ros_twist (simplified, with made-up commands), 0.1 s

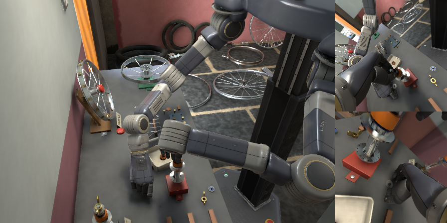R 544 1 824, 0 0 -100, 35 94 0, 22, tips 17 21 106, 17 72 107, 6 43 74, -10 40 66, -21 39 59. L 456 47 986, 0 0 -100, 49 87 0, 2, tips 19 -37 124, 15 -62 126, 4 -47 123, -12 -51 122, -28 -53 109. Base. Camera 749 489 1617, -39 -66 -64, -86 51 0

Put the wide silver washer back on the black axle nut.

right_twist: {linear: {x: 0.002, y: -0.004, z: -0.043}, angular: {x: 0.00, y: 0.00, z: 0.00}}
right_gripper: {position: 0.018}
right_thumb: {thumb_x: 0.001, thumb_y: 0.040, thumb_z: 0.000}
right_index: {index_x: -0.002, index_y: -0.036, index_z: 0.001}
right_middle: {middle_x: 0.000, middle_y: 0.000, middle_z: 0.000}
right_ring: {ring_x: 0.000, ring_y: 0.000, ring_z: 0.000}
right_little: {little_x: 0.000, little_y: 0.000, little_z: 0.000}
left_twist: {linear: {x: 0.000, y: 0.000, z: 0.000}, angular: {x: 0.00, y: 0.00, z: 0.00}}
left_gripper: {position: 0.000}
left_thumb: {thumb_x: 0.020, thumb_y: 0.092, thumb_z: 0.031}
left_index: {index_x: -0.019, index_y: -0.080, index_z: 0.020}
left_middle: {middle_x: 0.000, middle_y: 0.000, middle_z: 0.000}
left_ring: {ring_x: 0.000, ring_y: -0.011, ring_z: 0.000}
left_little: {little_x: 0.000, little_y: -0.010, little_z: 0.000}
cmd_vel: {linear: {x: 0.000, y: 0.000}, angular: {z: 0.00}}
